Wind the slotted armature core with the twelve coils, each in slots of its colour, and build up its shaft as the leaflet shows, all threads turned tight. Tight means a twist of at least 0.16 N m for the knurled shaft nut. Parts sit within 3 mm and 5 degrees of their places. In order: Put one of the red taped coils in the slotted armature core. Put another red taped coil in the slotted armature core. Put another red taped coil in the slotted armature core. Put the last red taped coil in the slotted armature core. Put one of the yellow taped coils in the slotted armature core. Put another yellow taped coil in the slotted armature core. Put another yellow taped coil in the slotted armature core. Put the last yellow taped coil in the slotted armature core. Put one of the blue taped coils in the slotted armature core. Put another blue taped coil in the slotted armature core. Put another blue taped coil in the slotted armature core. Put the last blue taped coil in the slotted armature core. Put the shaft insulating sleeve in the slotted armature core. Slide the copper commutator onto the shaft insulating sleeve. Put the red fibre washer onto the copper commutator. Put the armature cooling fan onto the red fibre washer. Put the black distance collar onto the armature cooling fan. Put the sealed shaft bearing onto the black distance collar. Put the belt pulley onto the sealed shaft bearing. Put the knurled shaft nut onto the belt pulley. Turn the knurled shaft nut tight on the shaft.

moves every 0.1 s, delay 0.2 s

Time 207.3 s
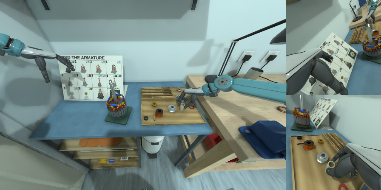C542 R561608350470593477439500580011t515529624i515566625m506543574e624543283 L399560354515599498444507418096t515512623i521394624m504394625e393535272 E488542

R500495500t501509498i501492498m500500497
R500487500m500500497
R500480500m500500497
R500474500t501508498i501491498m500500497
R499472500
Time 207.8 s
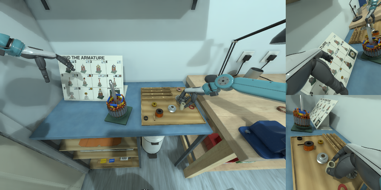C542 R561606350470593477439501580009t515531624i516565625m506544569e624542282 L399560354515599498444506418096t515512623i521394624m504394625e393535272 E488542

R500477500m500500497
R500485501
R500493500
Rm500501498e500496500
hold
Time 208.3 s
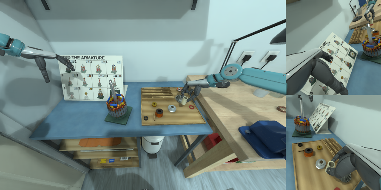C542 R561594350470593477439500580009t515531624i515565625m506544565e625540280 L399560354515599498444507418096t515512623i521394624m504394625e393535272 E488542

hold
hold
R500495500
R498489500
R491482499
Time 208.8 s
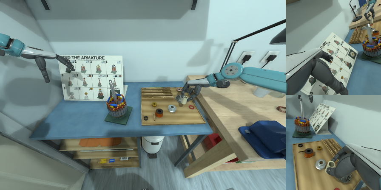C542 R561593350470593477439501580009t515531624i515565625m506545563e625539280 L399560354515599498444506418096t515512623i521394624m504394625e393535272 E488542

R482475499
R470469498
R459466496
R450467495e485482519
R445470495e480479523
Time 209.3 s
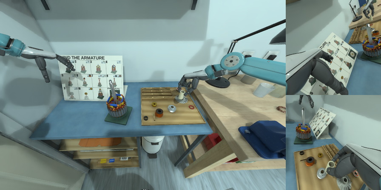C542 R551581349470593477439500580009t515531624i515565625m506545563e623537282 L399560354515599498443506418096t515512623i521394624m504394625e393535272 E488542

R442473495501500501500e474478524
R441475495e471477525
R440475495
R440474494
R440474494
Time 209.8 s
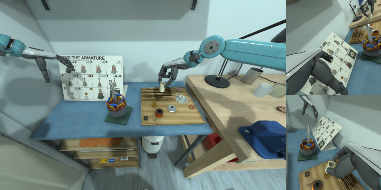C542 R522566346470593477439500579009t515531624i515565625m506545563e612526294 L399560355515599498444506418096t515512623i521394624m504394625e393535272 E488542

R441475495e455475519
R440475495e452474515
R441475494e450477512
R442477494e450482509
R446480495e452486506
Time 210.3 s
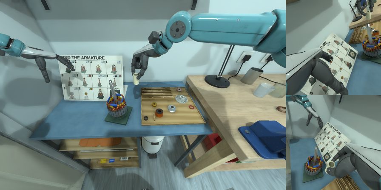C542 R490553343470593477439500579009t515531624i515565625m506545563e589513305 L399560354515599498443506418096t515512623i521394624m504394625e393535272 E488542

R455486496e460492504
R466492497e469495502
R480499498e481498501
R490502499e492499500
R497502500
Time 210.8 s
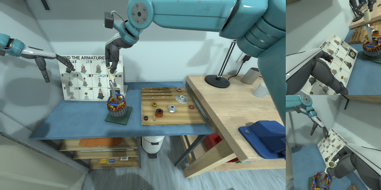C542 R466545340470593477439500579009t515531624i515565625m506545563e566506308 L399560355515599498444507418096t515512623i521394624m504394625e393535272 E488542

R499501501
hold
hold
hold
hold
R501501499
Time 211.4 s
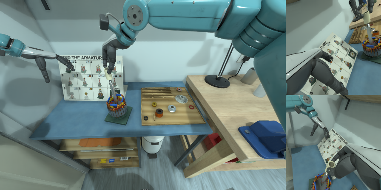C542 R464546340470593478439500580009t515531624i515565625m506545563e563506308 L399560355515599498444507418096t515512623i521394624m504394625e393535272 E488542

R501504499
R501507500500500501500
R501510500
R501511500
R500511500
R500510499
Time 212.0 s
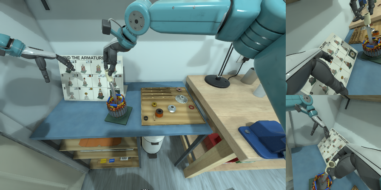C542 R465548340469592478439499580009t515531624i515565625m506545563e564507309 L399560355515599498443507418096t515512623i521394624m504394625e393535272 E488542

R500509500
R500509500
R500511500
R500514500
R500517500e499502501
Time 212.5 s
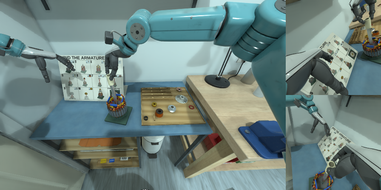C542 R465554340469592478439499580009t515531624i515565625m506545563e565509310 L399560355515599498444507418096t515512623i521394624m504394625e393535272 E488542

R500519500
R500521500
R500523500
R500523500
R500523499
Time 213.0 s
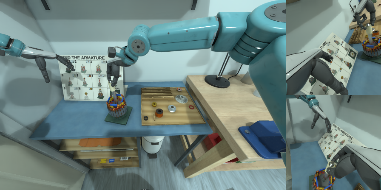C542 R465563340469592478439499580009t515531624i515565625m506545563e564512311 L399560355515599498443507418096t515512623i521394624m504394625e393535272 E488542

R500523499
R500523500
R500523500e498506502
R500523500e496507502
R500522500e496506502
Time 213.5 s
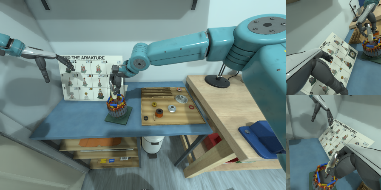C542 R465575340469592477439499580009t515531624i515565625m506545563e564517313 L399560354515599498444507418096t515512623i521394624m504394625e393535272 E488542

R500520500e497509503
R500516500e499507502
R500511500
R500505500
hold
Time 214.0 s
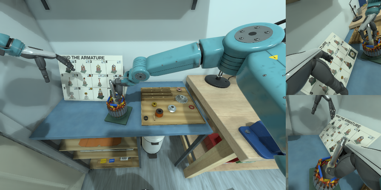C542 R465586340469592477439499580009t515531624i515565625m506545563e562520314 L399560354515599498443506418096t515512623i521394624m504394625e393535272 E488542

R500501500
hold
hold
Rt501506498i501493498
Rt500502500i500498500
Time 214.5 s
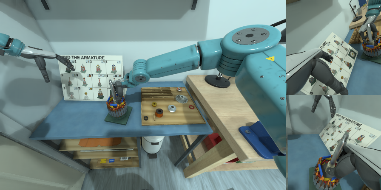C542 R465587340469592478439499580010t515530624i515566625m506545563e562521314 L399559354515599498444507418096t515512623i521394624m504394625e393535272 E488542

Rt500499500i500501500
Rt500499500i500501500
Rt500498500i500502500
Rt500498500i500502500
Rt500496500i500504500
Rt500495500i500503500m500499503
Rm500500506
Rt500497500m500498507
Rm500500506
R500499500m500500502
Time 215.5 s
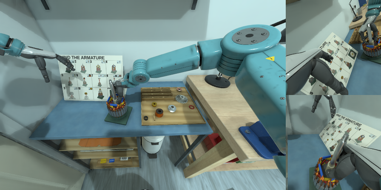C542 R465587340469592478439499580018t515524624i515571625m506544566e562521314 L399559354515599498443507418096t515512623i521394624m504394625e393535272 E488542

R501498500m500500502
R502495501m500500502
R503493503
R507490507m500500502
R513489511
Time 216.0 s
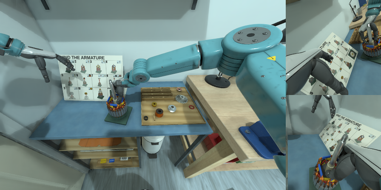C542 R465586340469592477439499580019t515523624i515571625m506543572e562521314 L399559354515599498443507418096t515512623i521394624m504394625e393535272 E488542

R522492513
R530497513t501496500i500503500m500501501
R538504509499499501500t501491500i500508500e533506496
R545510503498500502500e540508493
R550516497498500502500e547512489
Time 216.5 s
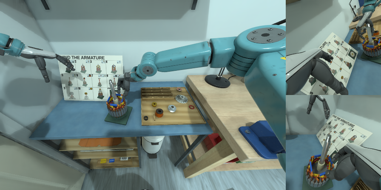C542 R474582346469592478440499580020t515522624i515572625m506543574e571521314 L399559354515599498444507418096t515512623i521394624m504394625e393535272 E488542

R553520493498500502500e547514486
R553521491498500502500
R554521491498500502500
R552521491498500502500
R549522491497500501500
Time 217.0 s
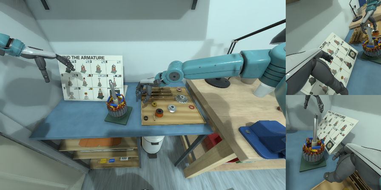C542 R500590344465590475440499580032t516514624i515579625m506544574e595527307 L399560354515599498443507418096t515512623i521394624m504394625e393535272 E488542

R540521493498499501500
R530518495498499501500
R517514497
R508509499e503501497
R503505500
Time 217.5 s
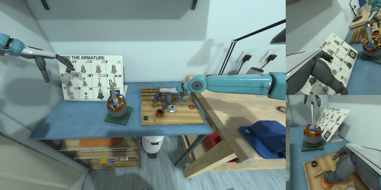C542 R523601340463588472439499579032t516514624i515579625m506544574e613538295 L399559354515599498443507418096t515512623i521394624m504394625e393535272 E488542

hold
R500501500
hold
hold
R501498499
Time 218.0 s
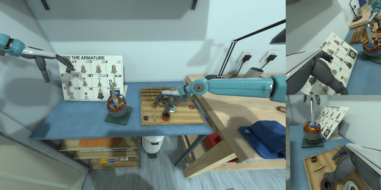C542 R525604340463588471439500579032t516514624i515579625m506544574e614539295 L399560354515599498444506418096t515512623i521394624m504394625e393535272 E488542

R503495497501500499500
R508493493502500497500
R513494489503500496500
R515498487504500496500
R515502488503500496500
R510504492502500497500
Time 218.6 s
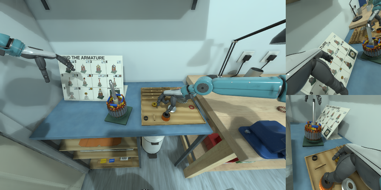C542 R529602338466590474439500579032t516514624i515579625m506544574e617537291 L399560354515599498443507418096t515512623i521394624m504394625e393535272 E488542

R505505496501500498500
R502504498
hold
hold
hold
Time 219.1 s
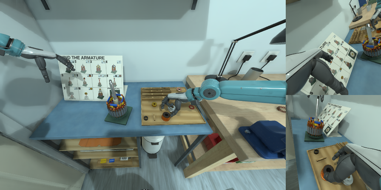C542 R533604334470593477439500579032t516514624i515579625m506544574e620538287 L399560354515599498443507418096t515512623i521394624m504394625e393535272 E488542

R500503500
R500506500
R500509500
R500512499
R501514499
R501514500t500503500i500497500
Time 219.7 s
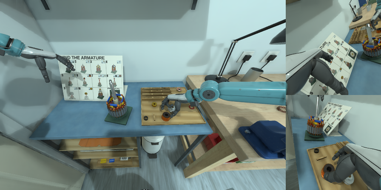C542 R533606334470593477439500579032t516514624i515579625m506544574e620538288 L399560354515599498444507418096t515512623i521394624m504394625e393535272 E488542

R500511500t500506500i500495500
R500507500
R500504500i500495500
Rt500499500i500495500
R500501500500500499500t499500500i500499500
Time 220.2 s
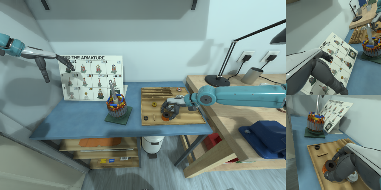C542 R534612334470593477439500579026t516518624i515575625m506544574e619540289 L399560354515599498444506418096t515512623i521394624m504394625e393535272 E488542

Rt500504500i501496499m500500499
Rt500510499i501493499m500500497
Rt501510499i501490498
Rm500500497
Rt501510498i501489498m500500497
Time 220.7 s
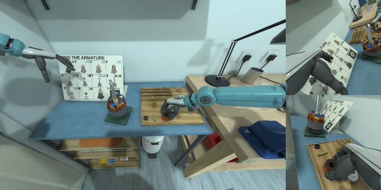C542 R534612334471593477439500579024t515519624i516573625m506544573e619540289 L399560354515599498444507418096t515512623i521394624m504394625e393535272 E488542

R500498500t500510498m500500497
R500495500m500500497
R500487500
R500480500m500500497
R500473500
